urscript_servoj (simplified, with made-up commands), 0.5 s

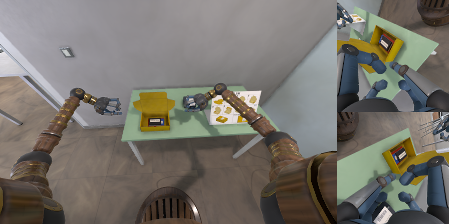R joints 58 58 -81 90 99 -76 6, 703 -185 205, 0 72 -69, 95 22 23, 15, tips 0 0 179, 34 0 132, 0 34 132, -34 0 132. L joints 62 56 -71 79 98 -91 -7, 705 333 204, -1 -72 -69, -95 23 -23, 14, tips 0 -1 178, 34 0 132, 0 -34 132, -34 0 132. Torso joints 423. Base. Camera 115 -4 865, 66 -4 -75, -6 -100 0
right: servoj([1.0187, 1.0149, -1.4162, 1.5775, 1.7284, -1.3342, 0.1129])
right: rq_move(236)
right: set_thumb([0.000, 0.000, 0.179])
right: set_index([0.034, 0.000, 0.132])
right: set_middle([0.000, 0.034, 0.132])
right: set_ring([-0.034, 0.000, 0.132])
left: servoj([1.0892, 0.9735, -1.2315, 1.3823, 1.7081, -1.5959, -0.1182])
left: rq_move(237)
left: set_thumb([0.000, -0.001, 0.178])
left: set_index([0.034, 0.000, 0.132])
left: set_middle([0.000, -0.034, 0.132])
left: set_ring([-0.034, 0.000, 0.132])
set_torso([0.423])
set_base([0.000, 0.000, 0.0000])

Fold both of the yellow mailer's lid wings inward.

right: servoj([0.9416, 0.9729, -1.3494, 1.4100, 1.8611, -1.3507, 0.2357])
right: set_thumb([0.000, 0.000, 0.178])
left: servoj([0.9840, 0.9706, -1.1705, 1.1827, 1.8305, -1.6243, 0.0305])
left: set_thumb([0.000, 0.000, 0.179])
